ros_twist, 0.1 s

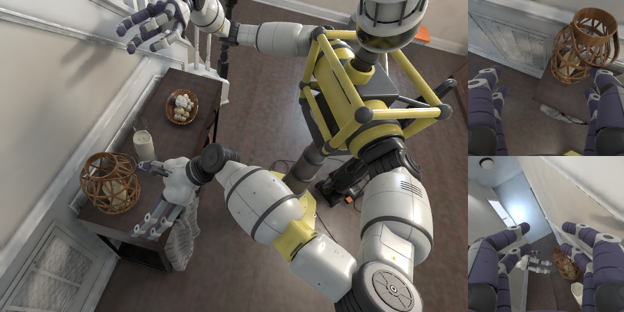R 821 -107 582, 55 84 1, 76 -49 -44, 75, tips 29 -50 235, 29 51 234, -29 51 235, -29 -51 234. L 844 295 247, 71 -2 -71, -3 -100 0, 202, tips 30 117 235, 29 -117 235, -29 -117 235, -29 117 235. Camera 711 683 1106, -19 -52 -83, -98 16 13

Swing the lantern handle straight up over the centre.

right_twist: {linear: {x: 0.000, y: 0.002, z: 0.000}, angular: {x: 0.00, y: 0.00, z: 0.00}}
right_gripper: {position: 0.075}
right_thumb: {thumb_x: 0.000, thumb_y: 0.000, thumb_z: 0.000}
right_index: {index_x: 0.000, index_y: 0.000, index_z: 0.000}
right_middle: {middle_x: 0.000, middle_y: 0.000, middle_z: 0.000}
right_ring: {ring_x: 0.000, ring_y: 0.000, ring_z: 0.000}
left_twist: {linear: {x: 0.022, y: 0.001, z: 0.127}, angular: {x: 0.00, y: 0.00, z: 0.00}}
left_gripper: {position: 0.202}
left_thumb: {thumb_x: 0.000, thumb_y: 0.000, thumb_z: 0.000}
left_index: {index_x: 0.000, index_y: 0.000, index_z: 0.000}
left_middle: {middle_x: 0.000, middle_y: 0.000, middle_z: 0.000}
left_ring: {ring_x: 0.000, ring_y: 0.000, ring_z: 0.000}
